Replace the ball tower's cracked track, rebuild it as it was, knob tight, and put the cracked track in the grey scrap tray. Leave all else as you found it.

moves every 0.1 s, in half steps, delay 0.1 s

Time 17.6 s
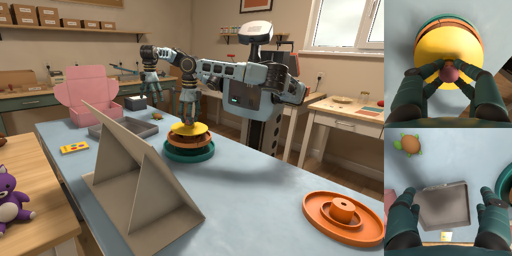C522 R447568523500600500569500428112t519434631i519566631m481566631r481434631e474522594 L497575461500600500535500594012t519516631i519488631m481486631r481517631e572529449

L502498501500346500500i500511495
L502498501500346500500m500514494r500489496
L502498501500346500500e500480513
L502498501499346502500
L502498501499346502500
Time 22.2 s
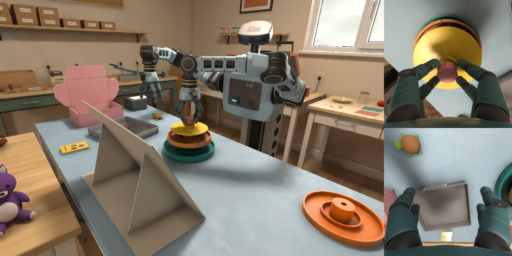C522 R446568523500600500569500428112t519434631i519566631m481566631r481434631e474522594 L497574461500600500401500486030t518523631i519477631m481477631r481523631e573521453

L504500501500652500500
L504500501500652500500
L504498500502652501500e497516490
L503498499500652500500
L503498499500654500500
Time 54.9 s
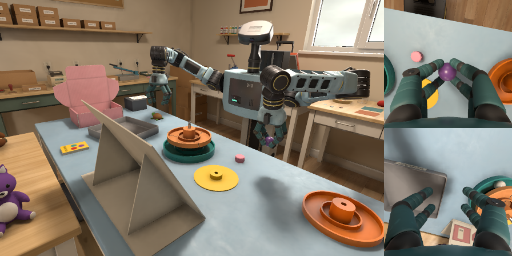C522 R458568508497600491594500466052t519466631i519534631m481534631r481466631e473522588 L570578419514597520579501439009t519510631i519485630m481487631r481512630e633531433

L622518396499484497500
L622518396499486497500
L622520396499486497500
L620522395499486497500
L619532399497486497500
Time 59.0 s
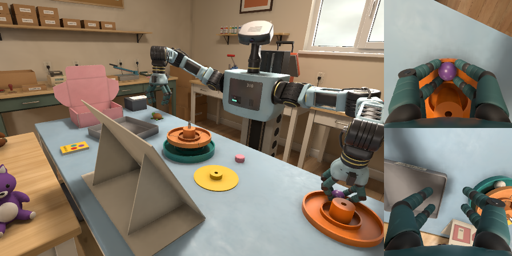C522 R458568508497600491594500466052t519466631i519534631m481534631r481466631e473522588 L611604383511597522590500456019t518518630i519482629m481484629r481517629e647547435

L499494502
L499470502
L499442502i500499500m500499500r500500501
L496420494492500504500t500503501i500496501m500495501r500505501
L489416483485500507500t500511501i500489501m500487501r500512501
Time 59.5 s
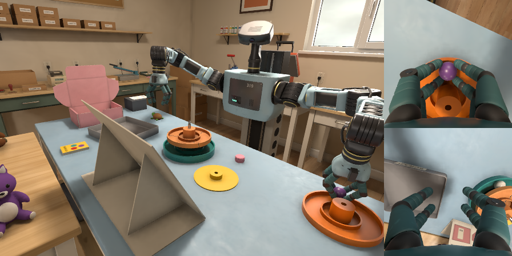C522 R458568508497600491594500466052t519466631i519534631m481534631r481466631e473522588 L611599383511597521590500456019t518518630i519483630m481484630r481516630e647546435

L475438452477500511500t500516501i500484501m500483501r500517501
L462468426474500514500m500486501
L461498421474500514500
L466518436474500514500m500496500
L480518463479500509500
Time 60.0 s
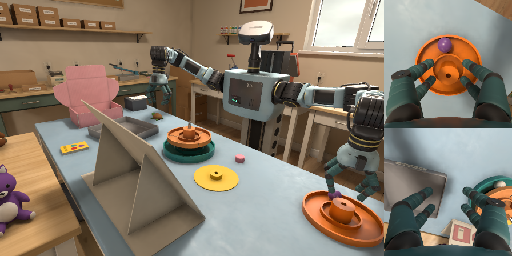C522 R458569508497600491594500466052t519466631i519534631m481534631r481466631e473522588 L605591372503600507590500456050t518533631i519467631m481467631r481533631e643543434

L490512481
hold
hold
hold
hold
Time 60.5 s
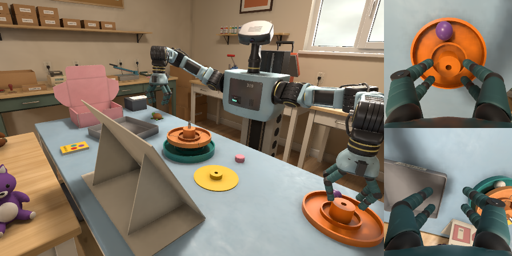C522 R458568508497600491594500466052t519466631i519534631m481534631r481466631e473522588 L603593368500600500590500456051t518534631i519467631m481466631r481533631e643543434

L499516502
L500534500t500495500i500505500m500505500r500495500
L500546500
L498544499t500495500m500505500r500495500
L500530500t500495500i500505500m500505500r500495500
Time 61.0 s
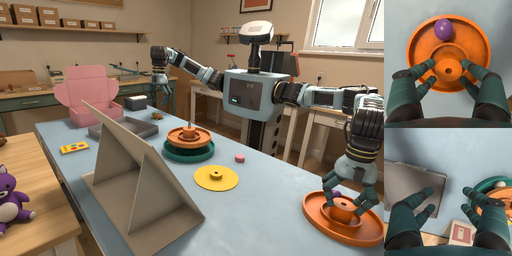C522 R458568508497600491594500466052t519466631i519534631m481534631r481466631e473522588 L603599368500600500590500456042t518529631i519470631m481470631r481529631e642545433

Lt500495500i500505500m500505500r500495500
Lt500501500m500505500r500495500
Lt500502500i500501500m500505500r500495500
Li500499500m500505500r500495500
Lt500499500i500501500m500502500r500498500
Lt500492498i500511498m500510497r500490497
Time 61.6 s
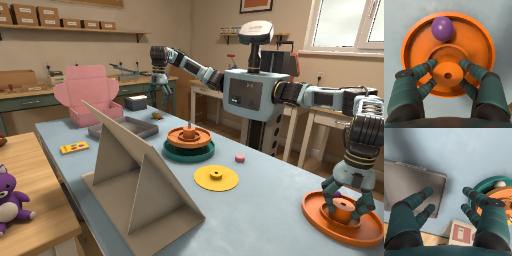C522 R458568508497600491594500466052t519466631i519534631m481534631r481466631e473522588 L603601368500600500590500456039t518528631i519473631m481476631r481524631e642545433

Lt500487497i500519495m500517494r500482494
R504498500 L499496502m500517494
R520496482500494500500 L499478504r500483494
R539494459497488501500e507482464 L500456504
R563490429497482501500e510474440 L499424508t500490497i500518494m500517494r500483494
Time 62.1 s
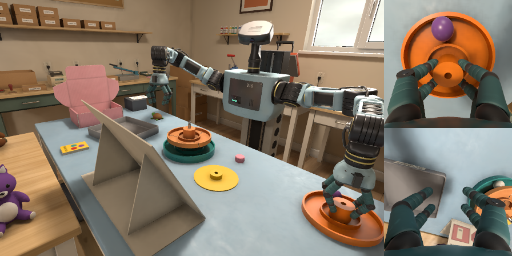C522 R459568506497600491594500467052t519466631i519534631m481534631r481466631e473522588 L603600368500600500590500456033t519525630i519476631m481478631r481522631e642545433

R581486409495478502500e515470420 L500396513t500491498i500517495m500516495r500484495
R593484394493474502500e520474407 L499372519t500489497i500519493m500518493r500481493
R598482387494472500500e525478398 L499362521t500488496i500522492m500520492r500479492
R600484386494470500500e531482394 L498372523t499486496i500524491m500523491r500477491
R603484385492470499500 L497392520m500522491
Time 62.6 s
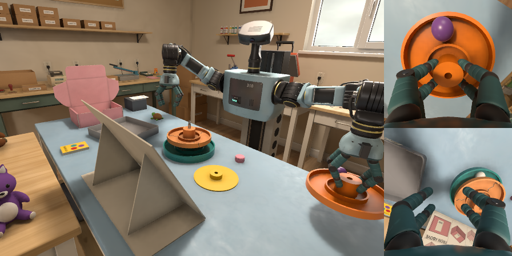C522 R475566488497599488598501482052t519466631i519534631m481534631r481466631e476517573 L603580370500600500590500456031t519524630i519476631m481479630r481522631e642541434

R604488383492468499500 L499428515
R600498386492470499500
R585524404492470499500
R566552426492472499500
R541574458492474499500 L499494504
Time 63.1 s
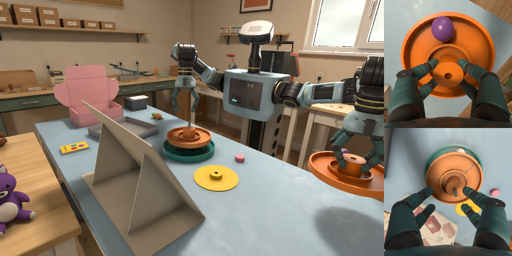C522 R495567465500599484600500504052t519466631i519534631m481534631r481466631e484517550 L603569371500600500590500456031t519524630i519476631m481479630r481522631e640536434

R520578480492478499500
R508560495
hold
R501514503
hold
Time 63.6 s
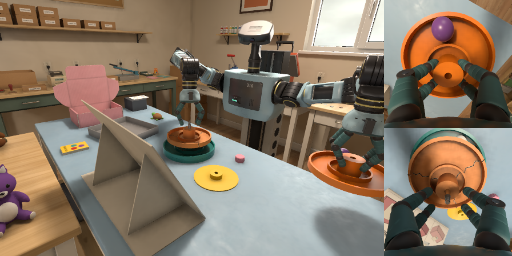C522 R498577462502598481599500513052t519466631i519534631m481534631r481466631e483521548 L602569371500600500590500456031t519524630i519476631m481479630r481522631e640536434

hold
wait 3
R499500504
R498500506
hold
hold
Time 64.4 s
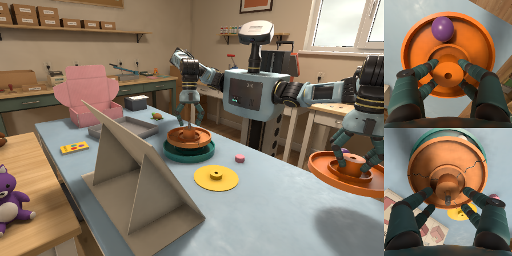C522 R497578462503598481599500513052t519466631i519534631m481534631r481466631e482521548 L602569371500600500590500456031t519524630i519476631m481479630r481522631e640536434

hold
hold
R500518504
R500538504t500505500i500495500m500495500r500505500
R499550504
R499548504t500505500i500495500m500495500r500505500
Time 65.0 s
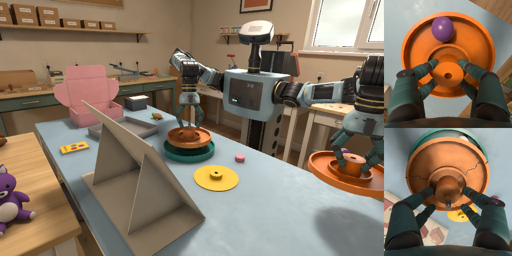C522 R497581462503598481599500513048t519468631i519532631m481532631r481468631e482522548 L602569371500600500590500456031t519524630i519476631m481479630r481522631e640536434

R499532504t500505500i500495500m500495500r500505500
R500518504t500505500i500495500m500495500r500505500
R500506504t500505500i500495500m500495500r500505500
Rt500505500i500501500m500495500r500501500
Rt500499500i500499500m500499500
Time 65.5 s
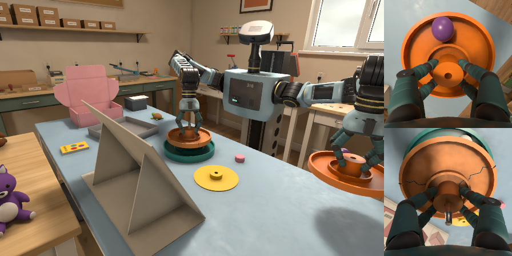C522 R497586462503598481599500513035t519475631i519527631m481526631r481473631e481524548 L602569371500600500590500456031t519524630i519476631m481479630r481522631e640536434

Rt500505499i500489498m500491498r500511498
Rt500511497i500479494m500481494r500520494 Li501524490m501521492r501477490
Rt500516495i500474491m500475491r500526491
R499496502 L498496506
R499478502 L485494518
R501454503 L468492533500504500500
R500416504 L444488554
R499388504 L422486571500506500500
